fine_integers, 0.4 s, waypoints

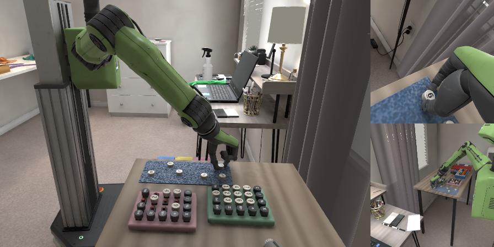R 500 -447 19, 0 1 -100, 92 39 0, 8, tips 15 30 125, 15 63 126, 7 44 74, -10 41 66. Base. Camera 336 -1141 434, 7 93 -37, 100 -7 1
50023,-44681,1856,-17339,-26143,-88,816,1528,3040,12492,1542,6331,12580,652,4381,7428,-990,4059,6562,0,0,0

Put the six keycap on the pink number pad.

50135,-44765,3310,-17319,-26142,-129,0,1627,4249,12094,1735,5210,12178,657,4397,6958,-989,4063,6117,3,0,2
